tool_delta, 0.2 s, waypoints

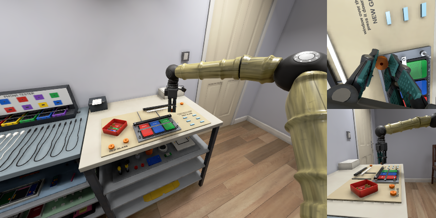R 55 387 687, 0 100 1, -8 1 -100, 24. Camera 475, 0 50 87, 100 0 0

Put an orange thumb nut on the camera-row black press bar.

R488509502499500486496
